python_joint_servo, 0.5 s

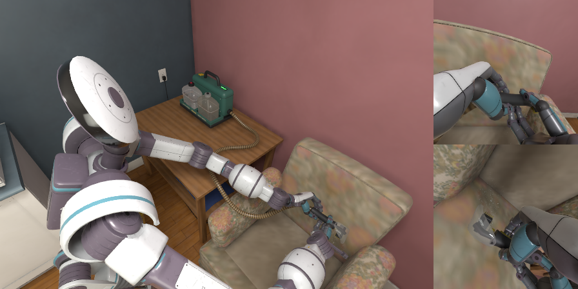R joints 72 42 -56 67 -87 28 -27, 958 -308 729, 89 46 0, -9 17 -98, 31, tips 21 30 153, 29 83 154, 5 80 154. L joints 84 2 -79 59 -6 -42 130, 933 -257 748, 41 -63 -66, -89 -43 -15, 25, tips 21 -32 153, 29 -79 154, 5 -75 154. Torso joints 421. Base. Camera 198 -586 1797, 32 66 -68, 90 -43 0
right.servo_j([1.260, 0.741, -0.979, 1.165, -1.517, 0.490, -0.464])
right.gripper.move(0.031)
right.move_thumb(0.021, 0.030, 0.153)
right.move_index(0.029, 0.083, 0.154)
right.move_middle(0.005, 0.080, 0.154)
left.servo_j([1.469, 0.034, -1.379, 1.038, -0.105, -0.738, 2.268])
left.gripper.move(0.025)
left.move_thumb(0.021, -0.032, 0.153)
left.move_index(0.029, -0.079, 0.154)
left.move_middle(0.005, -0.075, 0.154)
torso.move(0.421)
base.move(0.000, 0.000, 0.000)

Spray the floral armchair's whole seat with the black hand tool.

right.servo_j([1.259, 0.739, -1.029, 1.241, -1.539, 0.441, -0.355])
right.gripper.move(0.017)
right.move_thumb(0.021, 0.066, 0.141)
right.move_index(0.029, 0.059, 0.146)
right.move_middle(0.006, 0.076, 0.152)
left.servo_j([1.488, 0.143, -1.400, 1.195, -0.017, -0.834, 2.177])
left.gripper.move(0.010)
left.move_thumb(0.027, -0.067, 0.140)
left.move_index(0.028, -0.056, 0.145)
left.move_middle(0.007, -0.066, 0.150)
